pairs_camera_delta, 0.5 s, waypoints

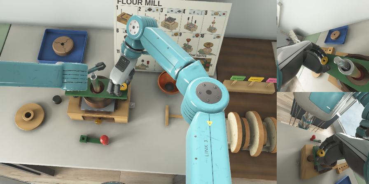R -52 -18 830, -3 43 90, -66 67 -33, 33, tips 15 23 125, 24 70 126, 6 71 126. L -232 -30 832, -1 42 91, 75 61 -27, 33, tips 16 -22 124, 24 -71 125, 6 -70 125. Base. Camera 918, 2 -42 -91

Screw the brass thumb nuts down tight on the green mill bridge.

R: position x=+0 y=-1 z=-1 rotation rx=+0.5 ry=-2.5 rz=-7.6 grip=-25 thumb thumb_x=+2 thumb_y=+28 thumb_z=-9 index index_x=-2 index_y=-17 index_z=-4 middle middle_x=+0 middle_y=-14 middle_z=-5 | L: position x=+0 y=+0 z=-1 rotation rx=+0.5 ry=-3.5 rz=-7.3 grip=-11 thumb thumb_x=+0 thumb_y=-9 thumb_z=-1 index index_x=-1 index_y=+4 index_z=+0 middle middle_x=+0 middle_y=+3 middle_z=-1 | base forward=+0 left=+0 turn_left=+0.0
